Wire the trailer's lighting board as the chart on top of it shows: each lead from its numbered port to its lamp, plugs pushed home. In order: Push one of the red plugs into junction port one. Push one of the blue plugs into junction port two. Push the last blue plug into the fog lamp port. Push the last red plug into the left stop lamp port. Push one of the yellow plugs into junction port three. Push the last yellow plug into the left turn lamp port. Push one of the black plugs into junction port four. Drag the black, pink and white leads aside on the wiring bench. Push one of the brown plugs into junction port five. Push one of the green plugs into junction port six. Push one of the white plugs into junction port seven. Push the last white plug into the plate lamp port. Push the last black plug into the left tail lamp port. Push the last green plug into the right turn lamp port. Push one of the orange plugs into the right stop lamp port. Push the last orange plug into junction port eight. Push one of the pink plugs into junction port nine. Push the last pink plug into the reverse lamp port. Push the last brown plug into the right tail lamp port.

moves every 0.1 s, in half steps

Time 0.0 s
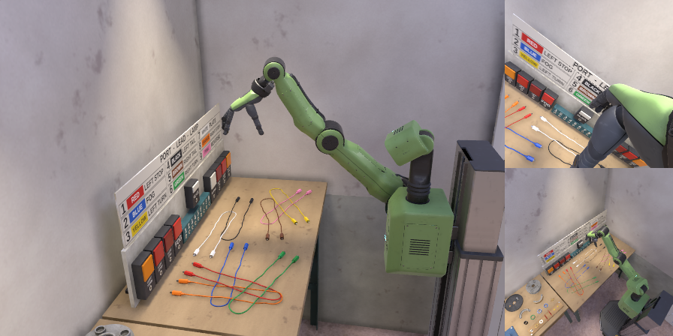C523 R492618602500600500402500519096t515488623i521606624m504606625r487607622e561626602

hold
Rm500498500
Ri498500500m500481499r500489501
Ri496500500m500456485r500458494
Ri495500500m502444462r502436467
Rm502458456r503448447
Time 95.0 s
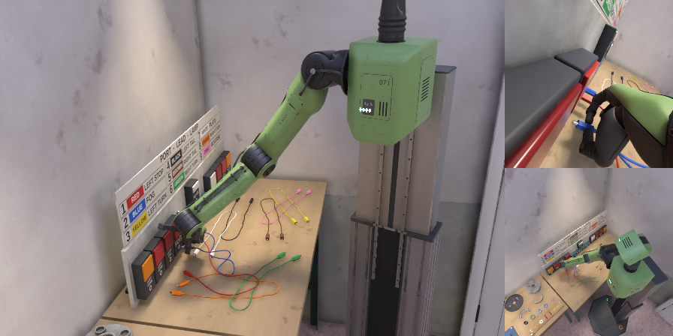C523 R443712578484598515518488598001t518534607i523556608m507545563r490543555e503633574

R486498503
R487498501
R487500501499500502500
R484498499t504512494i499488491r500500501
R481498500497500501500t505514492i499486490
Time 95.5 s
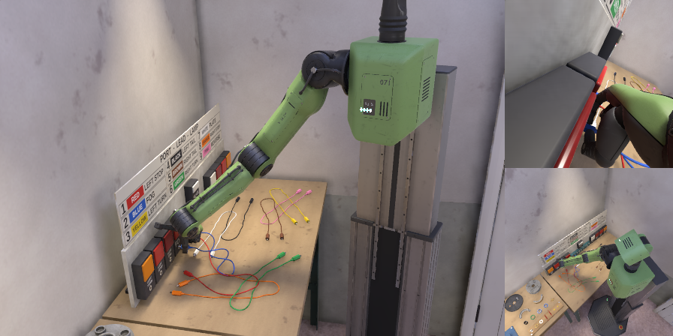C523 R440712579484598514518489598001t515534607i522556608m507545563r490543555e501631572

R481498500t507516491i501485489
R485498502t508519489i504483487
Rt508520488i505481486
Rt508521487i505481485
hold
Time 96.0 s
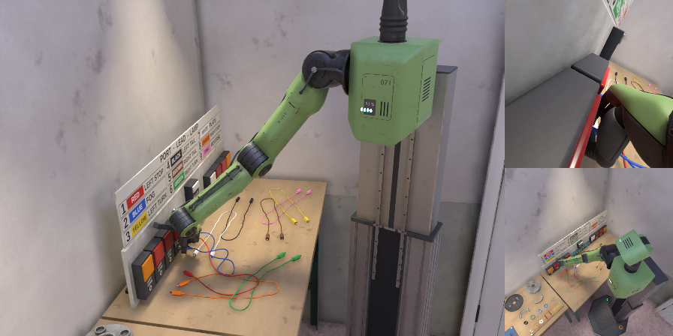C523 R439712579484598514517489598001t514534606i519556608m507545563r490543556e500631571

R485498502
R482498503
hold
R477496502
R475496503
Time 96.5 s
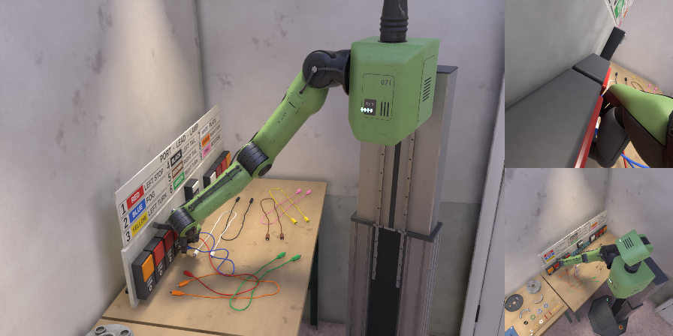C523 R439712579485598514517489598001t513535606i519556608m507545563r490543556e500631571

R473496502498500503500t507521486
R474496500
hold
hold
hold
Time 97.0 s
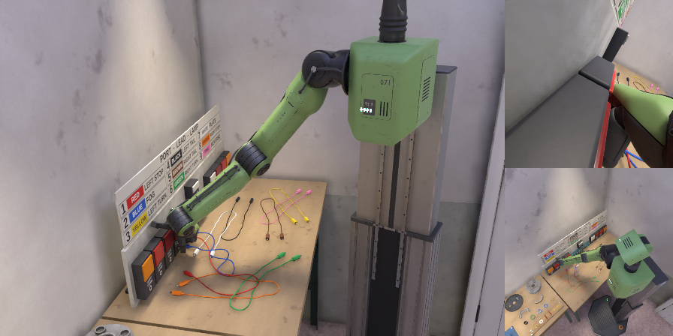C523 R437712579484598513517490598000t510536605i519556608m507545563r490543556e499630571

hold
R483496497
R482496496
R481496497497500501500
R479494496
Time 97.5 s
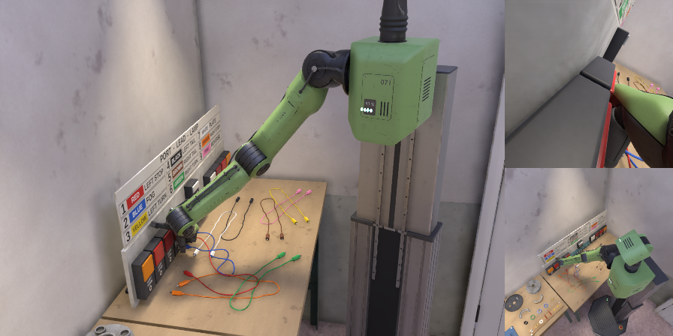C523 R437712579484598512517490598000t510536605i518556608m507545563r490543556e499630570

hold
hold
hold
hold
R482496498
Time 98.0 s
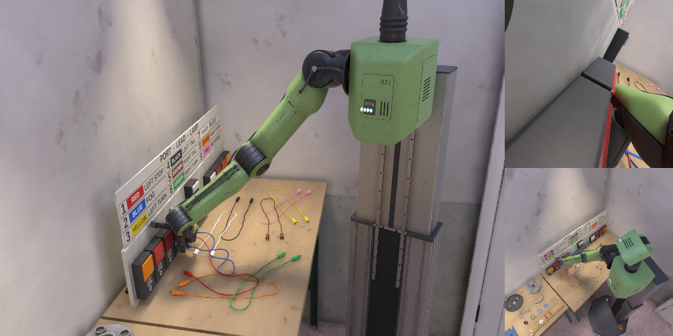C523 R436712579484598512517490598000t509537605i519556608m507545563r490543556e499630570

R482498498
hold
hold
R482496496
R481496493497502501500
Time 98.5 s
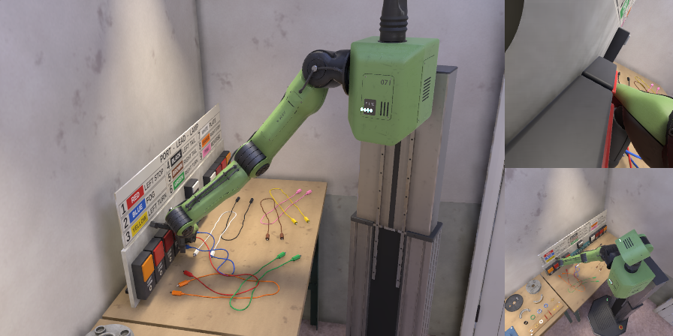C523 R436712579484598512517491598000t509537605i519556608m507545563r490543556e498630570

R481494493
R483492497500500500500
R486490500
R485492505
R486496508500500500500
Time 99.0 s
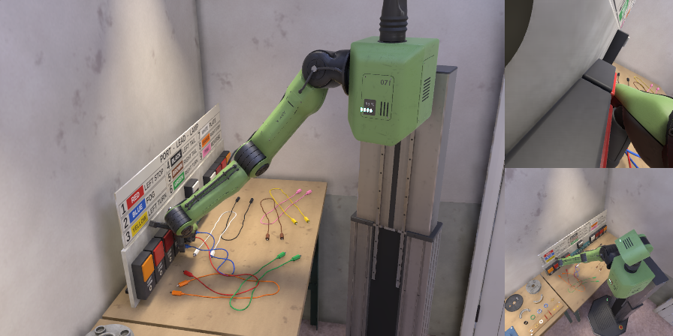C523 R436711579484598513517490598000t508537605i519556608m507545563r490543556e498630570

R487498509
R487502509
R487506509
R489508507498502499500
R486508503
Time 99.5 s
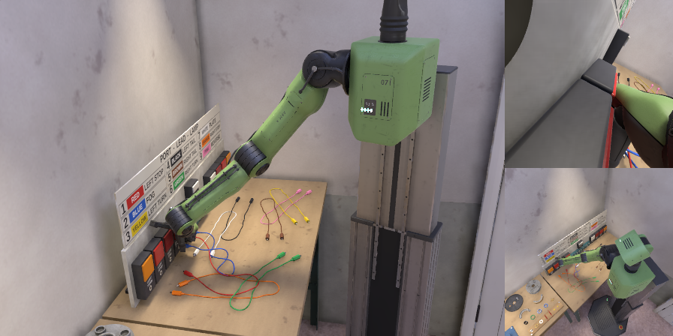C523 R436712580483598513518490598000t508537605i519556608m507545563r490543556e498630570

R487508499
R484506495496500500500
R486504491
R486500491
R486498496
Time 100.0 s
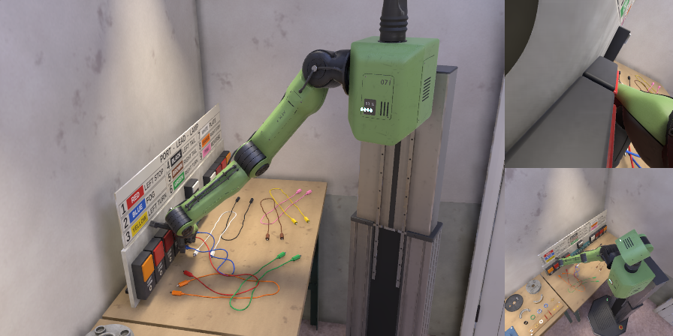C523 R436713579483598512518492598000t508537604i519556608m507545563r490543556e498630569

R487494499501500498500
hold
hold
hold
hold
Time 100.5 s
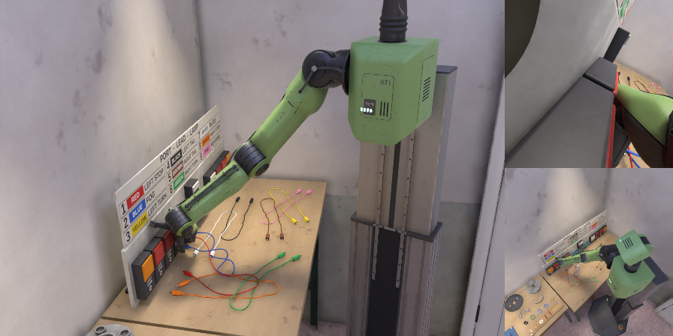C523 R436712579483598512518491598000t508537604i519556608m507545563r490543556e498630570

hold
hold
R503500499501500498500
R518500497504500498500
R525502497
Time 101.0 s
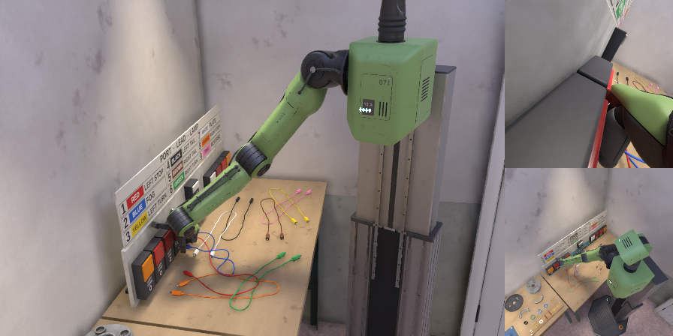C523 R438712579483598513518490598000t511536605i518557608m507545563r490543556e500631571

R525500497504500498500t509515491i504484488
R525498497t507511494i503487492m500500499r500500499
R522500495t506508496i502490494
R518502495501500498500t505508496
R514500497
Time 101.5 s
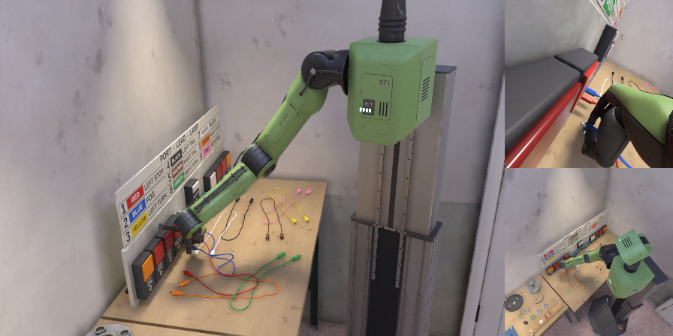C523 R444712578484598515517487598001t515535606i518556608m507545562r490543555e504633574

hold
hold
Rt501510494m500500501r500500501
hold
hold
